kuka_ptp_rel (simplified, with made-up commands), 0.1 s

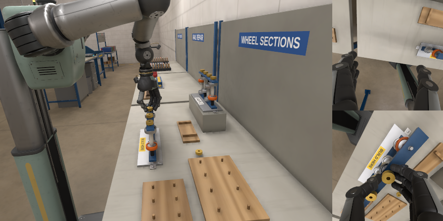R joints 105 14 -109 118 -71 5 158, 398 -21 176, 1 0 -100, 82 58 0, 24, tips 0 -20 145, 23 15 146, 0 21 147, -23 15 146. L joints 147 57 -140 125 -75 23 -121, 425 332 301, 1 0 -100, 0 -100 0, 126, tips 0 76 145, 23 -74 147, 0 -74 147, -23 -74 147. Torso joints 847. Base. Camera 332 -915 488, 15 93 -35, 98 -17 -5

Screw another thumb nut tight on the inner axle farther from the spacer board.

R: PTP_REL {A1 0.04, A2 -0.04, A3 -0.04, A4 0.00, A5 0.02, A6 0.01, A7 -0.57}
R: GRIP(23.6)
R: SET_thumb({thumb_x 0.0, thumb_y -2.0, thumb_z 0.0})
R: SET_middle({middle_x 0.0, middle_y 3.0, middle_z 0.0})
